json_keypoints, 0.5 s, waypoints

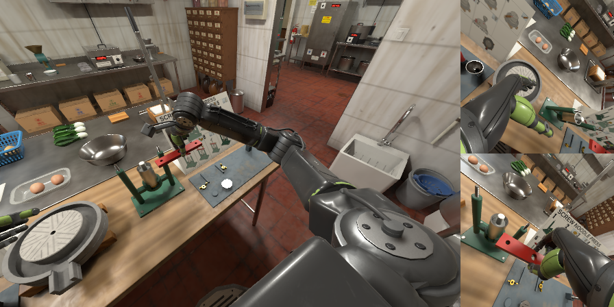R 553 -113 227, 0 0 -100, 99 15 0, 15, tips 16 24 124, 17 65 125, 6 45 63, -10 42 56, -22 41 51. L 471 258 269, 44 -77 -46, -57 -64 51, 96, tips 15 12 123, 21 -106 124, 4 -106 125, -13 -107 122, -28 -104 102. Base. Camera 94 -43 607, 62 -39 -68, -53 -85 0
{"right": {"points": [552.9, -113.2, 347.3, 535.7, -116.0, 227.3, 570.8, -110.6, 227.4], "thumb": [15.9, 24.2, 124.2], "index": [17.4, 64.6, 125.3], "middle": [6.2, 44.8, 63.0], "ring": [-10.4, 42.5, 55.7], "little": [-21.9, 41.4, 50.7]}, "left": {"points": [417.5, 350.4, 324.9, 437.2, 221.1, 299.2, 503.8, 295.2, 239.6], "thumb": [15.1, 12.0, 123.1], "index": [21.1, -105.7, 124.2], "middle": [4.0, -106.2, 125.3], "ring": [-12.6, -106.9, 121.5], "little": [-28.1, -104.4, 102.2]}, "base": [0.0, 0.0, 0.000]}

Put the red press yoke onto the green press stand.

{"right": {"points": [572.3, -17.5, 400.2, 562.7, -17.2, 280.2, 583.0, -14.4, 280.3], "thumb": [21.1, 57.3, 112.1], "index": [21.1, 32.7, 110.5], "middle": [6.2, 44.3, 63.7], "ring": [-10.6, 42.7, 55.5], "little": [-21.2, 40.9, 51.5]}, "left": {"points": [417.0, 351.0, 324.5, 437.0, 221.8, 299.0, 503.4, 295.8, 239.3]}, "base": [0.1, 0.0, 0.000]}
